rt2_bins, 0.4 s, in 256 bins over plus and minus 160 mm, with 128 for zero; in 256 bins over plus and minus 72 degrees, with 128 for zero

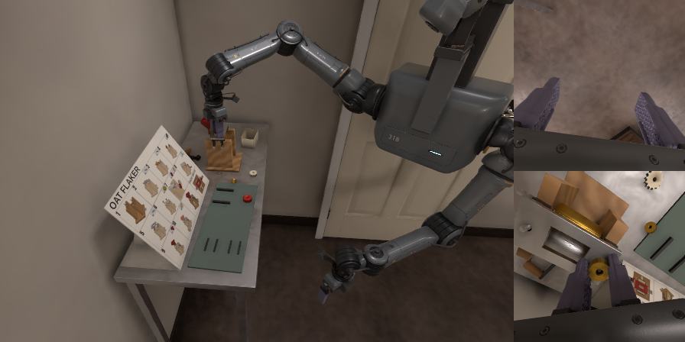R 403 -649 1033, 0 0 -100, 17 99 0, 25. L 461 -9 656, 2 -4 -100, -95 30 -3, 94. Base. Camera 1025 130 1623, -58 -52 -63, -67 74 0

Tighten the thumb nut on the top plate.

0 127 127 128 128 128 64 148 128 128 128 128 128 128 0 128 128 128
